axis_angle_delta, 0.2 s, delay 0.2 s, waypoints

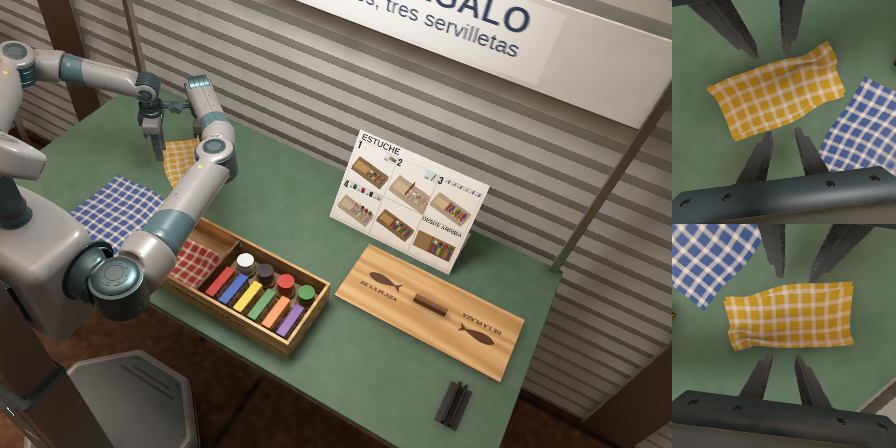R 731 79 74, -1 0 -100, 83 56 -1, 40. L 647 201 74, 0 0 -100, -83 -56 -1, 40. Base. Camera -308 -882 1390, 59 26 -77, 49 -87 8

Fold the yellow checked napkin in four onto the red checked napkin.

right position: 0.3 2.5 -2.5; rotation: -0.01 -0.05 1.00 9.0
left position: -1.1 -1.2 -2.5; rotation: -0.01 0.01 1.00 9.0
base: 0.0 0.0 0.0
